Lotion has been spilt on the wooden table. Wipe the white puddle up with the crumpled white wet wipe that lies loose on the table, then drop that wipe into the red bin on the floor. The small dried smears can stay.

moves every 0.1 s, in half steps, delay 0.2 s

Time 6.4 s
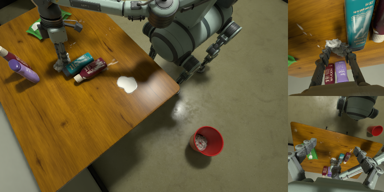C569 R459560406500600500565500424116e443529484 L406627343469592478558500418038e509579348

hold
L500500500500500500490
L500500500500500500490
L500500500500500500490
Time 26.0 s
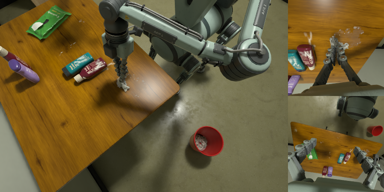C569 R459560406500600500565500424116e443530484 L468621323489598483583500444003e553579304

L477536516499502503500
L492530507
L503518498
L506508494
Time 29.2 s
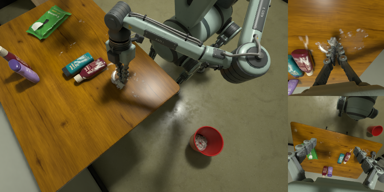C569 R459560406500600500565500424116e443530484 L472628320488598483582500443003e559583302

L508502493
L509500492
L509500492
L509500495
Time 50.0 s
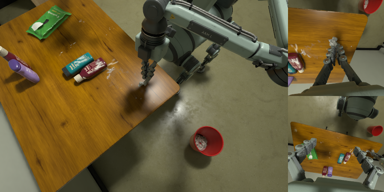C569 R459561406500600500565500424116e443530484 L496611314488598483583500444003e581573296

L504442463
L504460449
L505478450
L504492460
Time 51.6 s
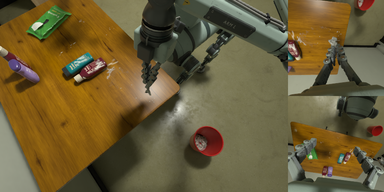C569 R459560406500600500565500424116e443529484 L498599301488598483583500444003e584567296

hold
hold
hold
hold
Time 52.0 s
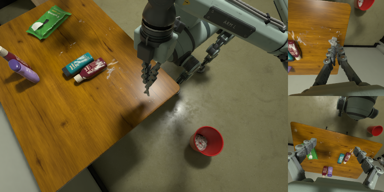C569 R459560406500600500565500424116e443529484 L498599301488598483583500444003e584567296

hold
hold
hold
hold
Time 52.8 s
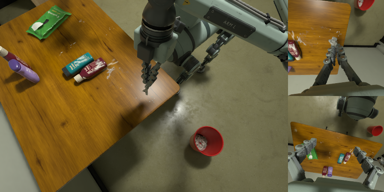C569 R459560406500600500565500424116e443529484 L498599301488598483583500444003e584567296

hold
hold
hold
hold
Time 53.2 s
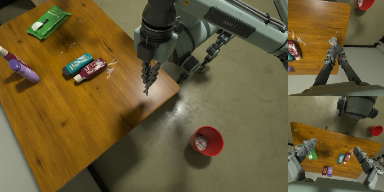C569 R459560406500600500565500424116e443529484 L498599301488598483583500444003e584567296

hold
hold
hold
hold
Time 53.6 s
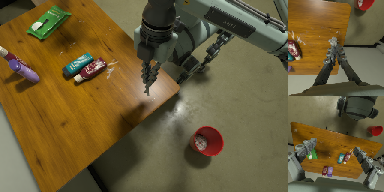C569 R459560406500600500565500424116e443529484 L498599301488598483583500444003e584567296

hold
hold
hold
hold
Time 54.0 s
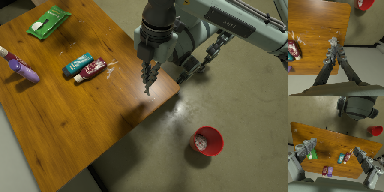C569 R459560406500600500565500424116e443529484 L498599301488598483583500444003e584567296

hold
hold
hold
hold
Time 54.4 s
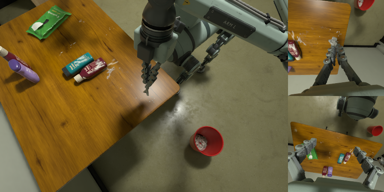C569 R459560406500600500565500424116e443529484 L498599301488598483583500444003e584567296

hold
hold
hold
hold
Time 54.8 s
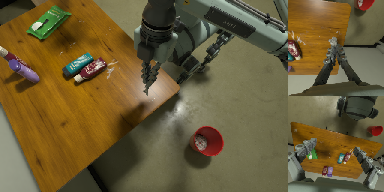C569 R459560406500600500565500424116e443529484 L498599301488598483583500444003e584567296

L484506512
L465514528
L447522540
L438526548
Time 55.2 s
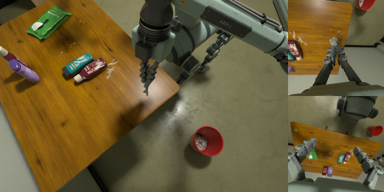C569 R459560406500600500565500424116e443529484 L494601304488598483583500444003e580568297

L432528554500502500500
L432528554
L432526554e427500522
L432526554
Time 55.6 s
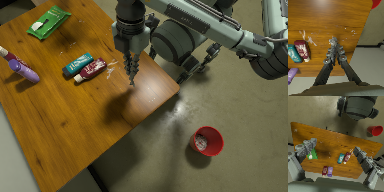C569 R459560406500600500565500424116e443529484 L478607317489598483582500443003e564570300

L432526554
L434528553
L440524547
L452524537
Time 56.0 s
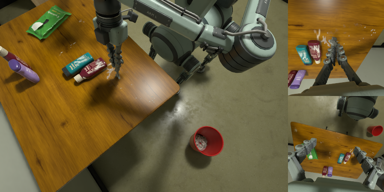C569 R459560406500600500565500424116e443529484 L463613329489598483582499443003e548571306

L474534520
L493546504
L504548495
L509542492
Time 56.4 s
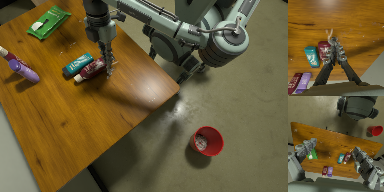C569 R459560406500600500565500424116e443529484 L458622332489598483582500443003e542575309

L507530491e510506494
L504518495e507502496
L504508500
L508504505
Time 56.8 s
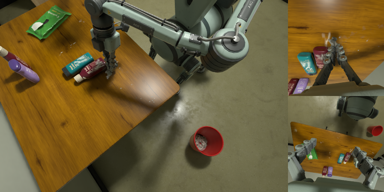C569 R459561406500600500565500424116e443529484 L460627331488598483582500443003e544578308

L506502503
hold
L501500497
L497498495
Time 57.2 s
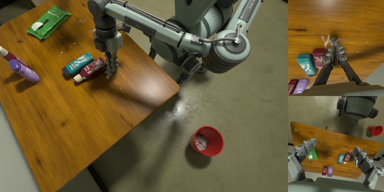C569 R459560406500600500565500424116e443529484 L461628331488598483582500443003e545578308

L495498491
L493500492
L494500494
L495500496
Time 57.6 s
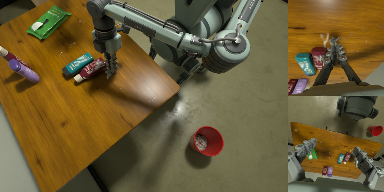C569 R459560406500600500565500424116e443529484 L460628330488598483582500443003e545578308

L498500497
L502500499
L505500501
L508500502
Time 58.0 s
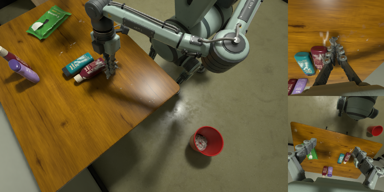C569 R459560406500600500565500424116e443529484 L459628329488598483582500443003e545578308

L506500503
hold
hold
hold
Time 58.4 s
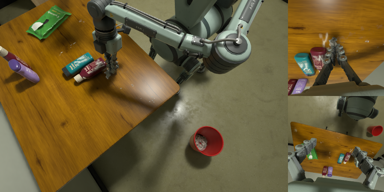C569 R459560406500600500565500424116e443529484 L461628330488598483582500443003e546578308

hold
L501500495
L504500491
L506500490
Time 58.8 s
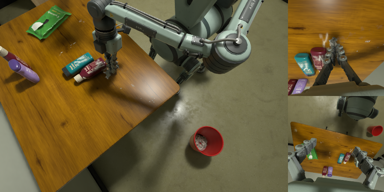C569 R459560406500600500565500424116e443529484 L461628329488598483582500443003e546578307

L505500492
L505500492
L507500491
L506500490
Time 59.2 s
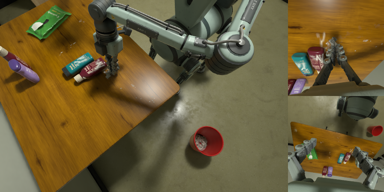C569 R459560406500600500565500424116e443529484 L462628328488598483582500443003e547578307

L506500490
L507500491
L507500491
L505500492
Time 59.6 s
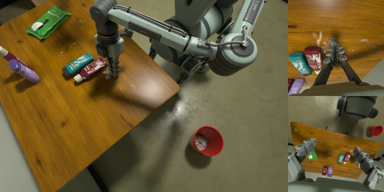C569 R459560406500600500565500424116e443529484 L463628325488598483582500443003e549578306

L505500492499498498500
L507500491
L506500490
L506500490
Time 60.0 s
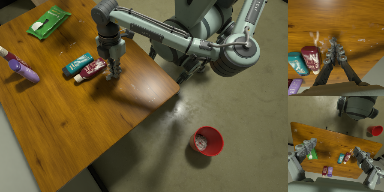C569 R459560406500600500565500424116e443529484 L464628324489598482583499444003e550578305

L505498492
L504490495
L502480499
L500464500
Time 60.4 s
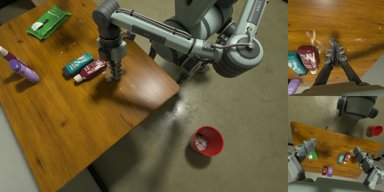C569 R459560406500600500565500424116e443529484 L466626322489598483583499444003e552578305

L502448499e499468498
L505434497
L511428491
L525430483
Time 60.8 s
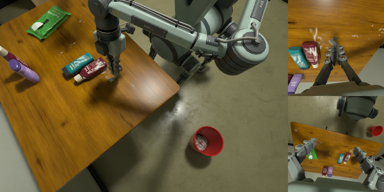C569 R459560406500600500565500424116e443529484 L466614322489598482583499444003e552572304

L540440474500500500500
L554454466e553476480
L562468459e568468478
L567480456e572472481
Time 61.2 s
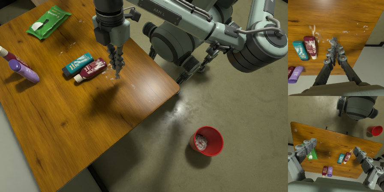C569 R459560406500600500565500424116e443529484 L474603316488598482583500444003e559566301

L568490458e571492483
L568494458e571504486
L563496458e568504490
L551498465
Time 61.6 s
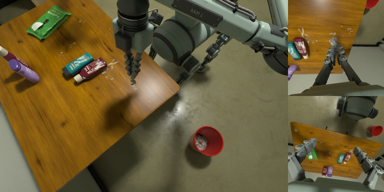C569 R459560406500600500565500424116e443529484 L489600307488598482583500444003e576564297

L537500476
L519500489
L507500496
hold
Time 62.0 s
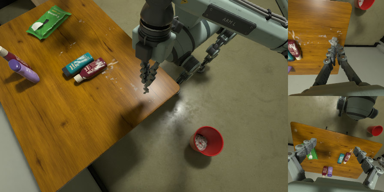C569 R459560406500600500565500424116e443529484 L498599302488598482583500444003e585564296

hold
hold
hold
hold
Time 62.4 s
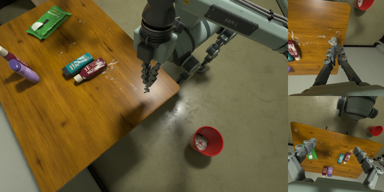C569 R459560406500600500565500424116e443529484 L498599301489598482583499444003e585564296

hold
hold
hold
hold
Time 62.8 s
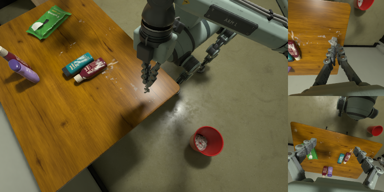C569 R459560406500600500565500424116e443529484 L498599301489598482583499444003e585564296

hold
hold
hold
hold
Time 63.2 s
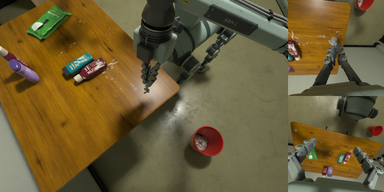C569 R459560406500600500565500424116e443529484 L498599301489598482583499444003e585564296

hold
hold
hold
hold
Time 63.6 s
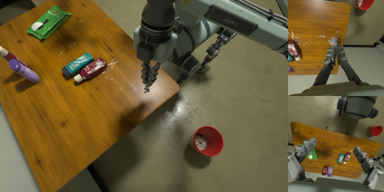C569 R459560406500600500565500424116e443529484 L498599301489598482583499444003e585564296

hold
hold
hold
hold
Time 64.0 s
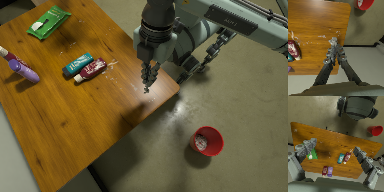C569 R459560406500600500565500424116e443529484 L498599301489598482583499444003e585564296

L487506513
L474512527
L462520539
L454524548
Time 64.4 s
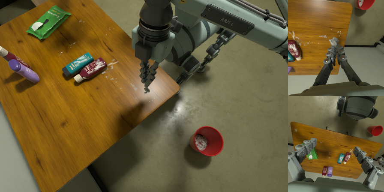C569 R459560406500600500565500424116e443529484 L495601304489598482583499444003e582565297

L450526553
L450526553e443504510
L452526552e444504512
L452526552501502502500e444506515
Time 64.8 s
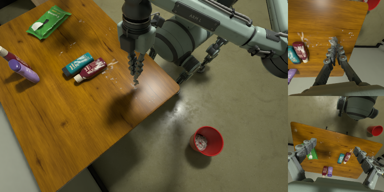C569 R459560406500600500565500424116e443529484 L483607316489598482583499444003e569566298

L449526551e443508517
L449526551e441506521
L450524553
L452522552
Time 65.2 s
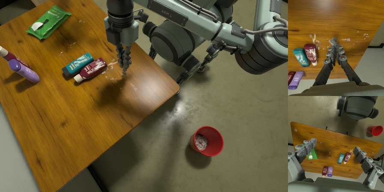C569 R459561406500600500565500424116e443529484 L473612326489598483582499443003e556567302

L452524552
L454530548
L472540531
L492546510
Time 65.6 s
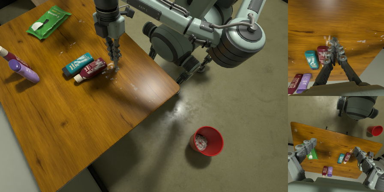C569 R459560406500600500565500424116e443529484 L463618338489598483582499443003e544570308

L500542500
L501532497
L500518496
L499506491
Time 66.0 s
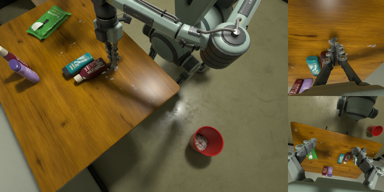C569 R459560406500600500565500424116e443529484 L461627339488598483582500443003e543575309

L500500488
L501500490
L499500491
L498500489
